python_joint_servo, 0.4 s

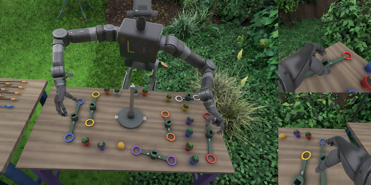R joints 99 63 -97 91 -89 35 -136, 614 -278 121, 5 53 -85, 99 -10 0, 96, tips 15 -12 123, 21 106 124, 4 106 125, -13 107 122, -28 104 102. L joints -3 65 14 105 23 -64 114, 497 591 71, 64 -7 -76, -10 -99 0, 58, tips 15 -10 125, 24 -83 125, 6 -83 125, -10 -40 66, -21 -39 60. Torso joints 177. Base. Camera 1155 214 998, -66 -11 -74, -24 97 7
right.servo_j([1.725, 1.106, -1.695, 1.597, -1.558, 0.603, -2.370])
right.gripper.move(0.096)
right.move_thumb(0.015, -0.012, 0.123)
right.move_index(0.021, 0.106, 0.124)
right.move_middle(0.004, 0.106, 0.125)
right.move_ring(-0.013, 0.107, 0.122)
right.move_little(-0.028, 0.104, 0.102)
left.servo_j([-0.058, 1.140, 0.236, 1.824, 0.402, -1.115, 1.998])
left.gripper.move(0.058)
left.move_thumb(0.015, -0.010, 0.125)
left.move_index(0.024, -0.083, 0.125)
left.move_middle(0.006, -0.083, 0.125)
left.move_ring(-0.010, -0.040, 0.066)
left.move_little(-0.021, -0.039, 0.060)
torso.move(0.177)
base.move(0.000, 0.000, 0.000)

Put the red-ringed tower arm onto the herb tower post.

left.servo_j([-0.045, 1.099, 0.194, 1.792, 0.351, -1.074, 2.004])
left.gripper.move(0.051)
left.move_thumb(0.015, -0.014, 0.125)
left.move_index(0.024, -0.080, 0.125)
left.move_middle(0.006, -0.081, 0.125)
left.move_ring(-0.010, -0.041, 0.066)
left.move_little(-0.021, -0.040, 0.060)
